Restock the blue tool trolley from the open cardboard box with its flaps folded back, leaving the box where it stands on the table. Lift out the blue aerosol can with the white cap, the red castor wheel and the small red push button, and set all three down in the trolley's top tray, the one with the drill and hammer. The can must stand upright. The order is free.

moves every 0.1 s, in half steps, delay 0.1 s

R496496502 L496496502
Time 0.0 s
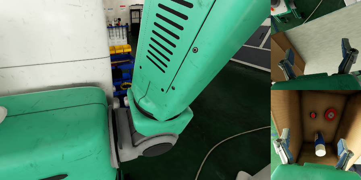C533 R466573170500600500598500520116e382514184 L554578221500600500598500520116e520465273

R485492501500498500500 L487494491
R466482499500494500494 L471488476500500500495
R438470496500488500500 L450482455
R418460495499484498490 L431476440
R402460494499480498500 L420474430500500500497
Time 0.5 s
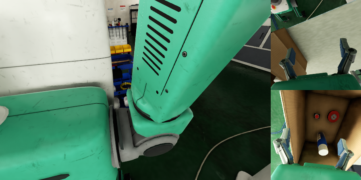C533 R458569169500600500597500526116e376513184 L548576214500600500598500520111e516465271

R395464493500480500490 L417472424500500500494
R395474493501480502500 L419472423
R395484493501480502496 L421474423498500501497
R392492492501480502500 L422474424
R392496492501480502497 L420474425498500501497
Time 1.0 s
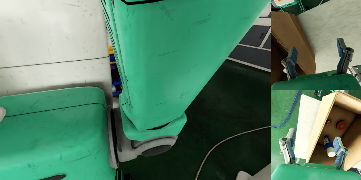C533 R431563167501600500591500542098e351511185 L527570194500600500598500520102e504468262

R395498493501480502500 L420474425
R399498493500480500500 L420476425498500501497e481522456
R416498496500484500500 L420478425e502524453
R441496497501488502500 L422482424498500501497e510528447
R469496499 L424488423e515534439
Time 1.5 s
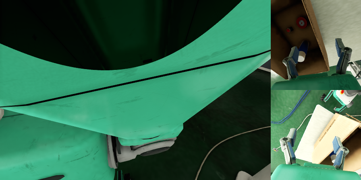C533 R406563164501600500582499557095e327517190 L506564174501600500598499520093e497473252

L425494423499500503497e506540433
R501498502 L424498423e499548429
L422500424498500501497e492556428
L423498426e491562426
L424498430e490568427
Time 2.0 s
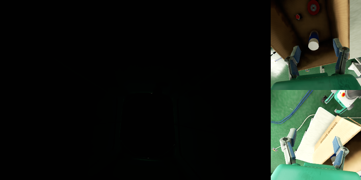C533 R404563164500600500581500558095e324517192 L486563153501600500598499520087e497483236

R502496504 L437498442e485566436
L455498457e487558449
L475496476e493540466
L490498494e498520481
hold
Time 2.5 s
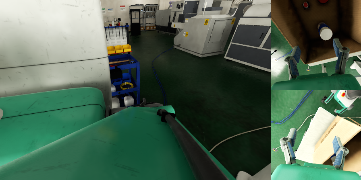C533 R404563164500600500582500558095e324517192 L473563141501600500598499520087e494496224

hold
hold
hold
L504496503
R502494504 L504494505
R503494505
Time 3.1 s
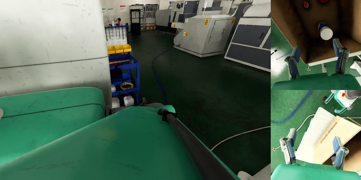C533 R404563164500600500582500558095e324517192 L474563141500600500598500520087e495496223

hold
hold
hold
B500502499
B500507494
R504496503 B499515487
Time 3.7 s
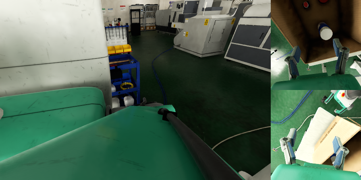C533 R404563164500600500582500558095e325517192 L474563141500600500598500520087e495496224

B498525479
B498535471
B499543464
B499550457
B498556452
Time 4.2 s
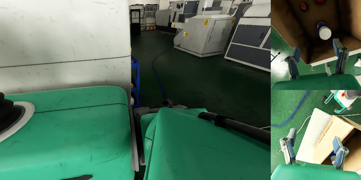C533 R408563171500600500587500550095e332516204 L476563142500600500599500510087e504495222

B498562447
B499566443
B499570440
B499573438
L504498503 B499575437
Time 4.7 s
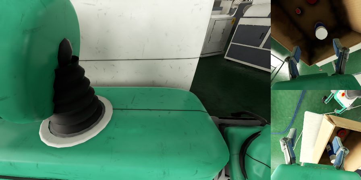C533 R419563185500600500595500532095e350517231 L480563142500600500600500491087e522495216

B499575436
B499573437
B499571439
B499567442
B498563446
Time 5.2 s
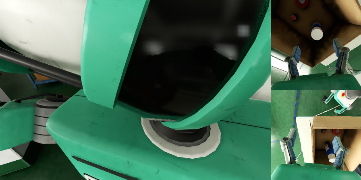C533 R435563196500600500600500510095e377517257 L485563142500600500595500469087e542496204

B498558451
B498552456
B499544462
B499536469
B499528477
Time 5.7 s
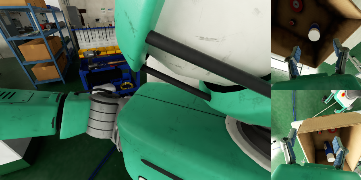C533 R448563203500600500600500494095e401517274 L488563141500600500589500454087e554496193

B499519484
B499509492
hold
hold
hold
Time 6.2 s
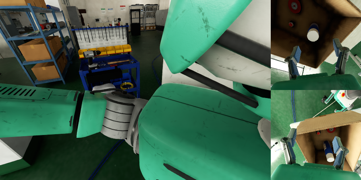C533 R451563204500600500599500490095e409517278 L489563141500600500587500451087e558496189

hold
hold
L504518498
L499544498
L494570496e488538470
